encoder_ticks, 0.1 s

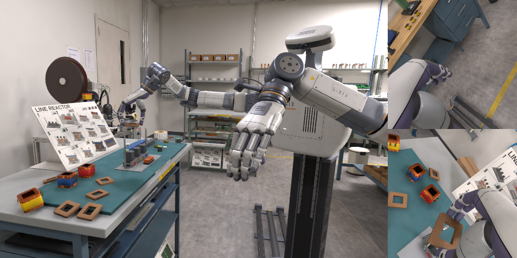R joints 93 77 -73 98 62 -88 54, 547 -506 1075, 1 0 -100, 80 -60 1, 51, tips 15 14 124, 24 80 125, 6 80 125, -10 41 60, -21 41 54. L joints 82 22 -60 88 48 -96 53, 645 74 1060, 0 0 -100, -100 0 0, 96, tips 15 12 123, 21 -106 124, 4 -106 125, -13 -107 122, -28 -104 102. Torso joints 649. Base. Camera 1085 316 1223, -73 -66 -18, -68 74 2
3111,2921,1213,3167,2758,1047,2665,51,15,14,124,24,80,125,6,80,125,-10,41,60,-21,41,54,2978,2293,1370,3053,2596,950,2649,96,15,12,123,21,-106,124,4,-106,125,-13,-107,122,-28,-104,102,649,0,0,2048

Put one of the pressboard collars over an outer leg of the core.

3143,2905,1227,3119,2700,929,2752,36,16,19,124,24,77,125,6,78,125,-10,41,60,-21,41,54,2979,2293,1370,3053,2596,950,2649,96,15,12,123,21,-106,124,4,-106,125,-13,-107,122,-28,-104,102,649,0,0,2048
